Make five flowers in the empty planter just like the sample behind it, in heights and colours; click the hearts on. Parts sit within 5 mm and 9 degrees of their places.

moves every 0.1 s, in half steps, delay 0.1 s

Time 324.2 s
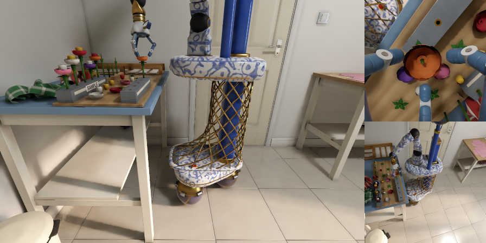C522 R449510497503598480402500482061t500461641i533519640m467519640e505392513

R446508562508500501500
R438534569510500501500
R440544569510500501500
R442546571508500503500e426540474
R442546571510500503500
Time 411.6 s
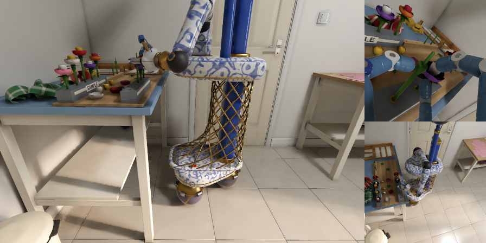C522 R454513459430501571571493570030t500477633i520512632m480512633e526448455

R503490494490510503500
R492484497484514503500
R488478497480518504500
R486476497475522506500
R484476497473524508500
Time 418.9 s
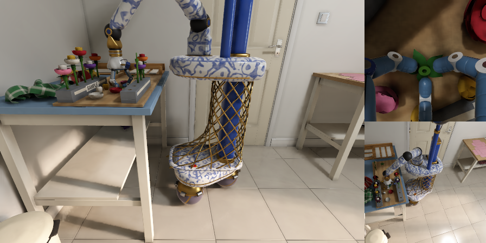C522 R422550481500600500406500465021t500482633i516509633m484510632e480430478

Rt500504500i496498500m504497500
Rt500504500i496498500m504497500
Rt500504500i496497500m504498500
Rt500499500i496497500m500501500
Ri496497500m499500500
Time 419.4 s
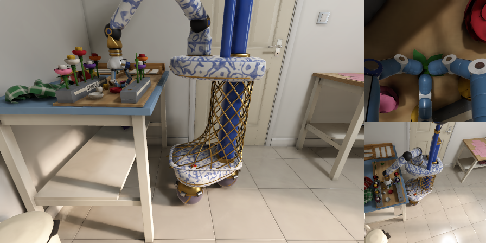C522 R422550481500600500406500465010t500487633i511506633m488507633e480430478

Rt500501499i499499499m502499499
Rt500504498i497499497m504497497
R500490502i497499497m505497497
R500470500m504497498
R502442498500506500500e528470502
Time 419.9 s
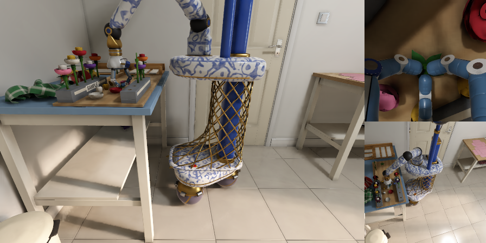C522 R422549481500600500406500465010t500487633i510505633m488507633e480430478

R506418497500518500500e542460502
R515404491500528500500m505497497e554452503
R523402486500534500500i496498497
R534408479500536498500t500504498m506496496
R544414474502538498500
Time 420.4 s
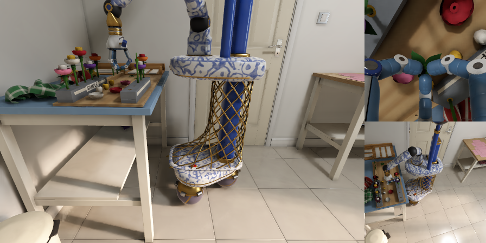C522 R426525479499600499401499487009t500487633i510505633m488507633e492418479

R551418468502538498500
R557424465500538498500e576470505
R559424465500538500500
R559424463502538500500
R555432465502530498500
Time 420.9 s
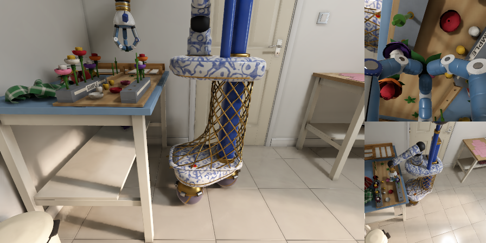C522 R440503470499600499402499522009t500487633i510505633m488507633e512408482

R551442468500518498500
R536466479500508498500
R517494491
R502510496
hold
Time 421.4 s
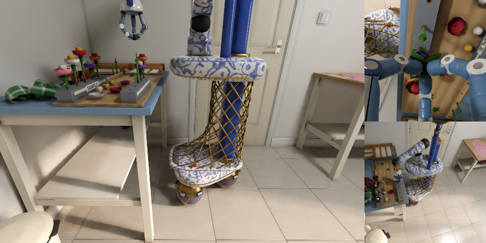C522 R450494464499600500406499533009t500487633i510505633m488507633e524403486

R500502500
hold
hold
R505518492502500500500e504514482
R509534485504500498500
R510540481504500498500
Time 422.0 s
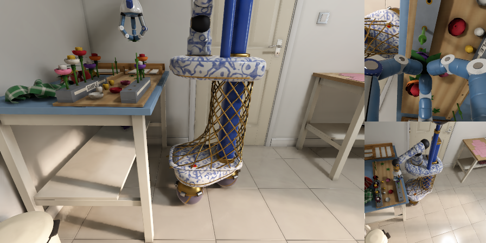C522 R450495464500600500406500533009t500487633i510505633m488507633e523405484

R508540483504500500500
R505534490
R502528496
R498520502
R498516504
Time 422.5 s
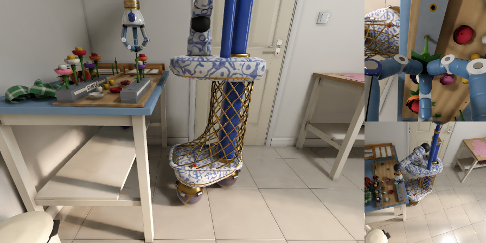C522 R452506460500600504406499533009t500487633i510505633m488507633e523410478

R495524506t500504497i496499498m506497496
R491530509
R491520507
R496506504
hold
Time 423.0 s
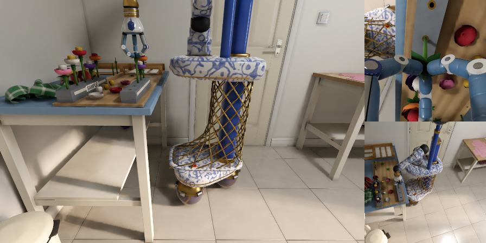C522 R450512462500600504406499533009t500487633i510506633m488508633e520412476

hold
Rt500503498i497499498m505497497
Rt500501499i499500499m502499499
Rt500499500i501500500m499500500
Rt500498500i501501500m499501500
Rt500497500i502501500m498501500
Rt500495500i505503500m495502500
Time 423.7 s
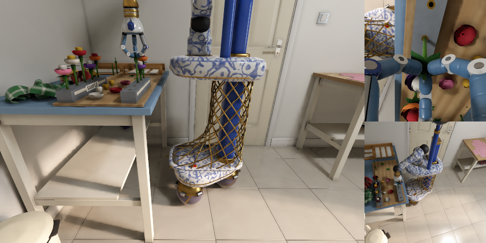C522 R450512462500600503406499533011t500486633i511506633m488508633e520412476

Rt500491500i509506500m491505500
Rt500486502i513508500m487507500
Rt500484502i515509503m485508504
Rt500485507i516509509m485509510
Rt500490507m490506508
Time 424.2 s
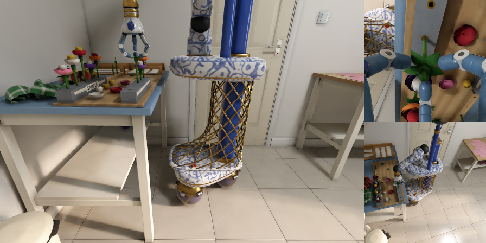C522 R450512462500600503406499533045t500469635i526515634m473516635e520412476

hold
Rt500498502m498501502
Rt500498501
Rt500499500
Rm498501501
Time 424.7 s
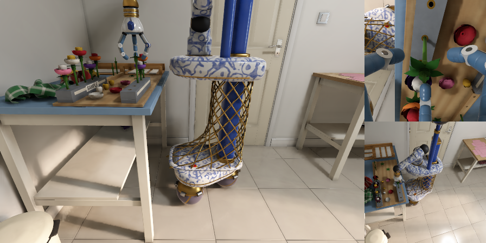C522 R450512462500600504406499533063t500461642i535520642m466520641e520412476

Rt500499500
Rm497501501
hold
Rm500499500
hold
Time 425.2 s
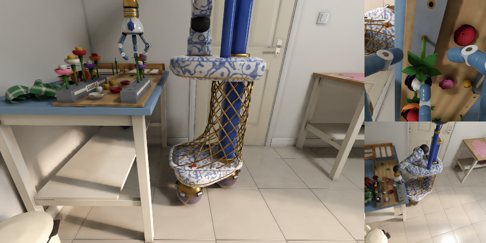C522 R450512462500600504406499533065t500460642i535520642m464520642e520412476

hold
R500496500
R500480500
R498460500e509492509
R478440496
R455432492
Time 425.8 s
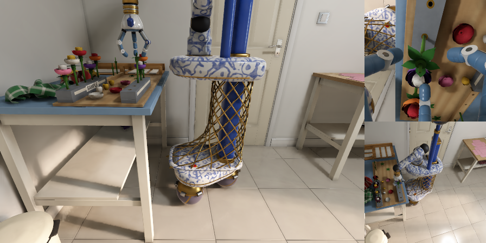C522 R450508462500600503406499533064t500460642i535520642m465520642e521411478

R425458489
R405494486498500500500
R409538484
R429572490496502500500e433558468
R458596494
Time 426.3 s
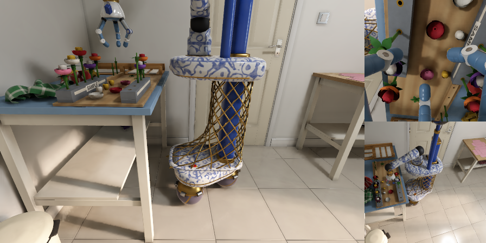C522 R431502459500600503406499533064t500460642i535520642m465520642e506416475

R484608497496500502500
R496612500
R500608502496500502500e480546480
R502590502
R502562502
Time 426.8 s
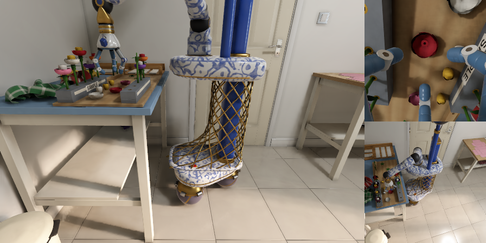C522 R425530458501600501406501534064t500460642i535520642m465520642e496430468

R502532502
R500510500
hold
hold
R502514502
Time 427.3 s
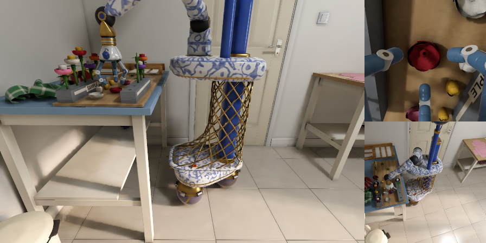C522 R425538458500600500406500534064t500460642i535520642m465520642e494434467

R502528500
R500536500
R500536500
R500526500
R500514500
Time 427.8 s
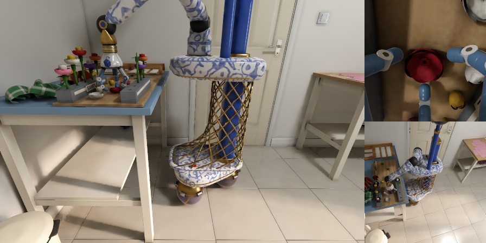C522 R425545458500600500406500534064t500460642i535520642m465520642e492438466

hold
hold
hold
Rt500504496i495497494m505498494
Rt500506494
Ri496498494m504498494
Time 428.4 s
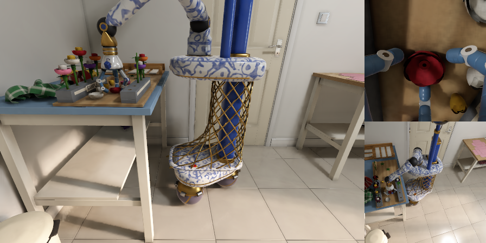C522 R425547458500600500406500534062t500461641i534519641m466519641e492439466

Ri496498495m504498495
Rt500501499i496498497m504498496
Rt500501499i496498498
Rt500502498i499500500m500500499
Rt500501501i498499499m502499499
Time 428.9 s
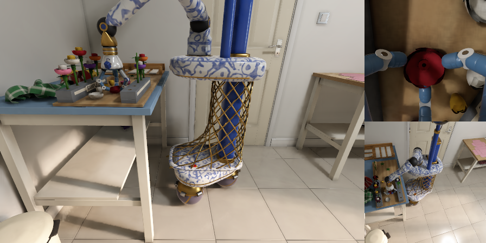C522 R425547458500600500406500534049t500466635i527516633m472516633e492439466

Rt500502503i496497498m505497499
Rt500501503
R500490500t500504498i494496497m506497498
R500472500t500505496
R500446500500498500500i493497497m504498498e518474504
